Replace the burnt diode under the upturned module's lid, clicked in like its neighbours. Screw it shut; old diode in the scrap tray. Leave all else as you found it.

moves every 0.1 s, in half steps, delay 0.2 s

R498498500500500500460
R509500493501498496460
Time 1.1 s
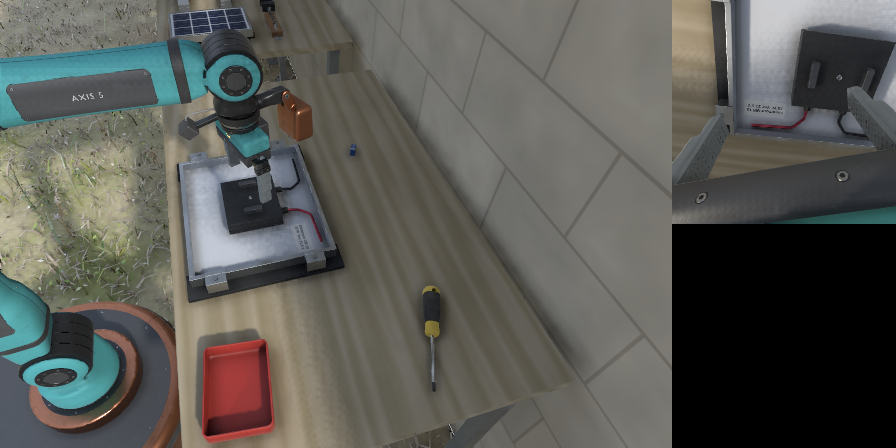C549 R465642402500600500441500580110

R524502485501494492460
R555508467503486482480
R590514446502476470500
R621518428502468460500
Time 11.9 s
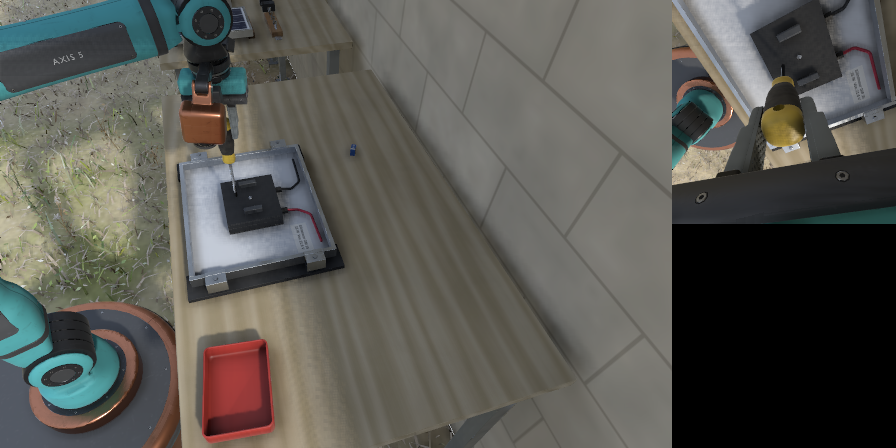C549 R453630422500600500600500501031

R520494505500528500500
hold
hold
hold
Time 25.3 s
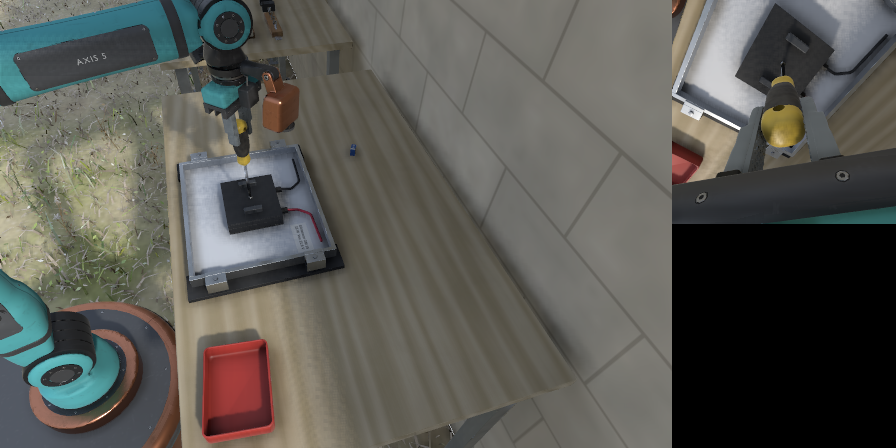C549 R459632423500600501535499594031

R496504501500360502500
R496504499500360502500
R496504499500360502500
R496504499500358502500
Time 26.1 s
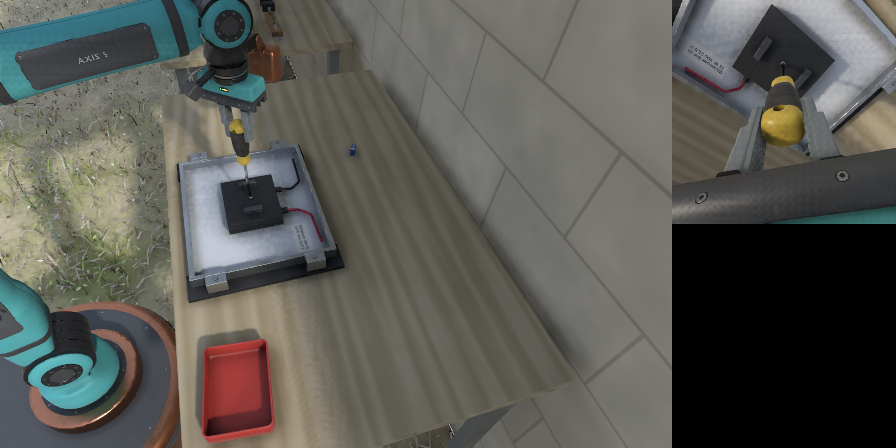C549 R459632424500600500408500538031

R496504497500360500500
R496504497500358500500
R496506497500358500500
R498504498500362500500
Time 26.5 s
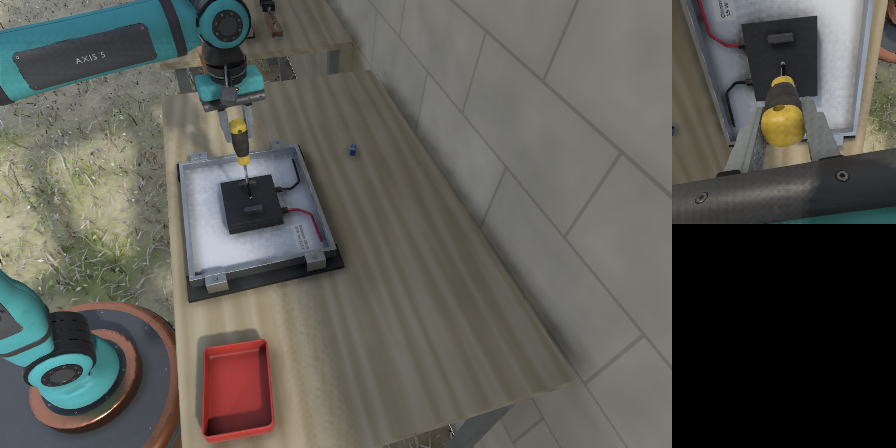C549 R458632424500600500413500450031

R498498498500396502500
R500488498
R498486500500512500500
R498486500500574500500
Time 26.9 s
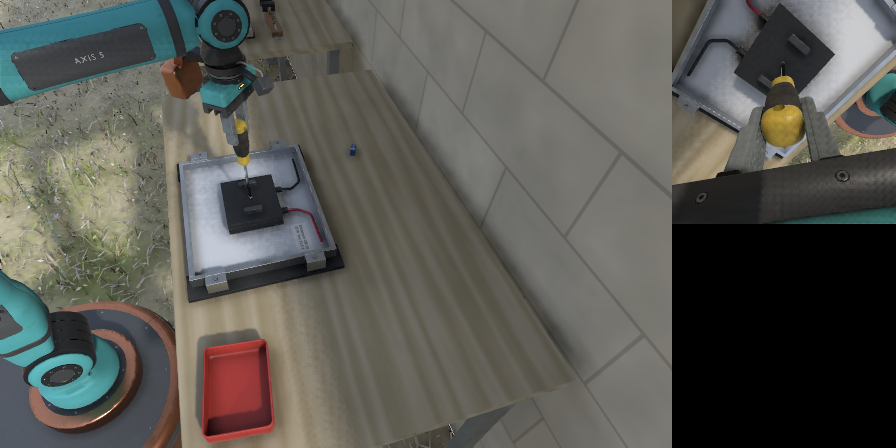C549 R458632424501600500463500407031

R498490502500616500500
R500494502500632500500
R500496500500636498500
R500498500500638498500
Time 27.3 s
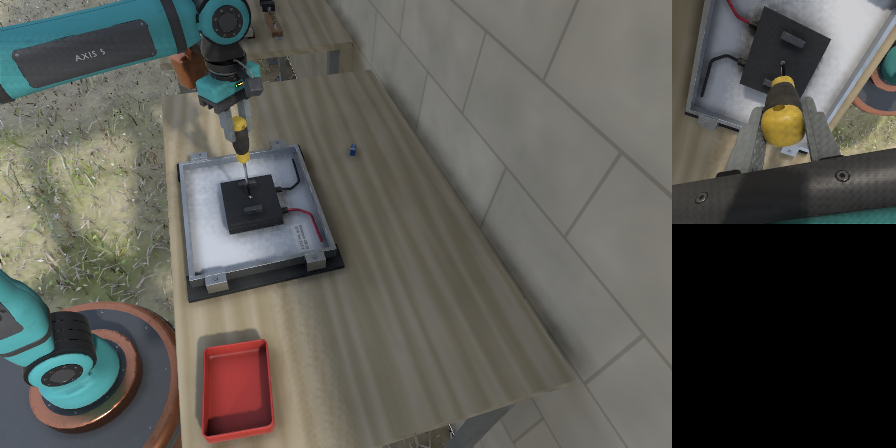C549 R458631424500600499432499426031

R500498500500638498500
R500498500500638500500
R500498498500638500500
R500498498500640500500
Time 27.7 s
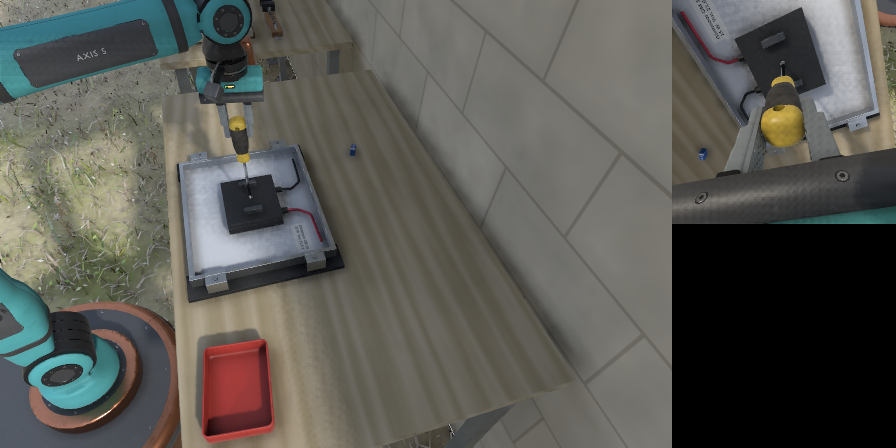C549 R458631424500600499400500498031

R500496498500640500500
R500496498500638500500
R501498496500638498500
R499498496498638498500
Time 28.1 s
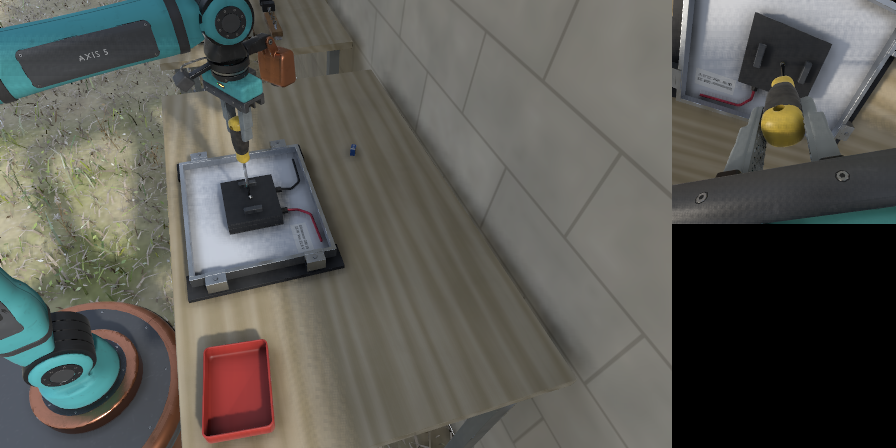C549 R459631424499600500430499572031

R499498496498638500500
R498498498500638500500
R498498498500640500500
R496498497500640500500
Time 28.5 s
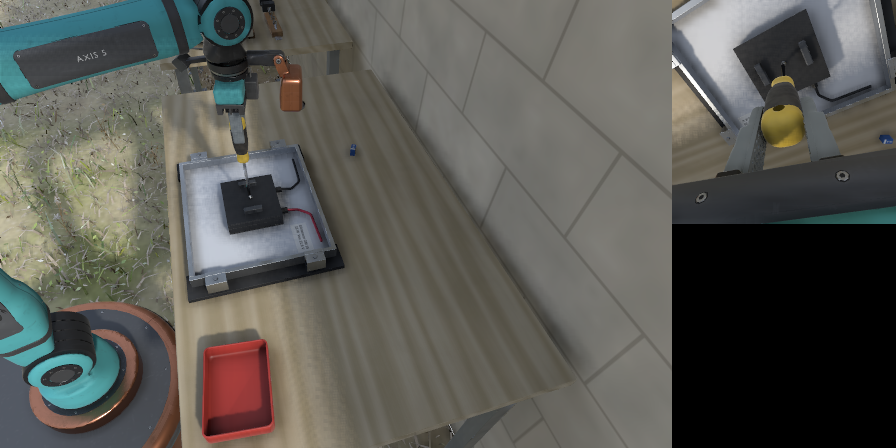C549 R459631423500600500494500600031

R497496495500638500500
R496498497500638500500
R496498497500638500500
R496498499500640500500
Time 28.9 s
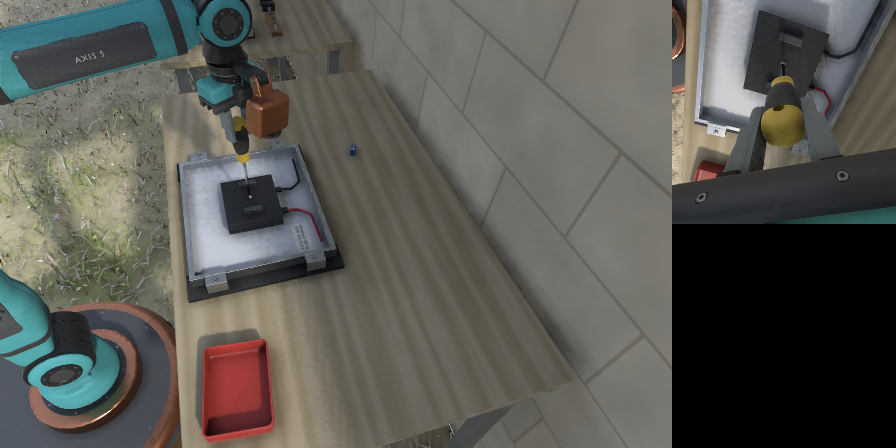C549 R459631423500600501575499566031

R496498499500638502500
R496504499500606502500
R496514497500562502500
R496514497
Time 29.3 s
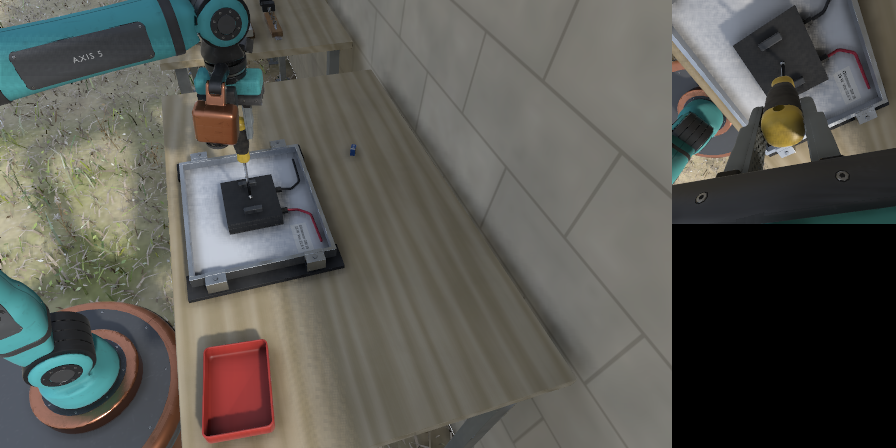C549 R459631423501600501600499491031

hold
R498506500
hold
hold
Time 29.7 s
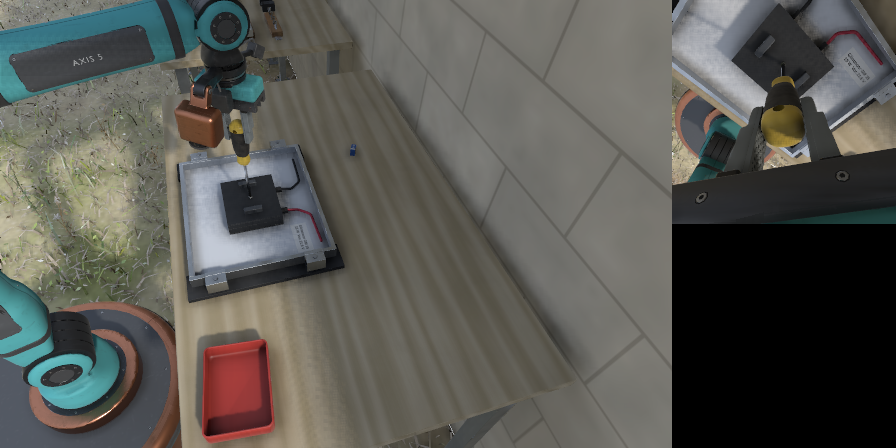C549 R458632423501600501596499473031

hold
R498504500500454500500
R500504500500408500500
R500502500500374500500
